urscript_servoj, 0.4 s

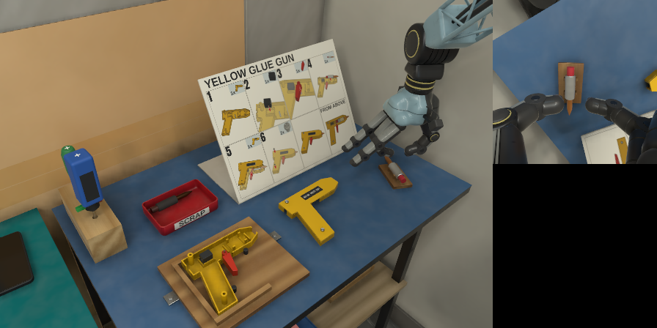R joints 60 53 18 82 -18 48 -93, 581 -582 825, 1 2 -100, 55 83 2, 29, tips 0 -27 158, 30 124 157, 0 25 160, -30 122 159. Torso joints 473. Camera 233 230 1407, 59 -53 -60, -67 -74 -1
servoj([1.0469, 0.9270, 0.3194, 1.4290, -0.3132, 0.8418, -1.6238])
rq_move(207)
set_thumb([0.000, -0.027, 0.158])
set_index([0.030, 0.124, 0.157])
set_middle([0.000, 0.025, 0.160])
set_ring([-0.030, 0.122, 0.159])
set_torso([0.473])

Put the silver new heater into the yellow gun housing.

servoj([1.0567, 0.9546, 0.3139, 1.4176, -0.3226, 0.8191, -1.6430])
set_index([0.030, 0.125, 0.158])
set_ring([-0.030, 0.125, 0.156])
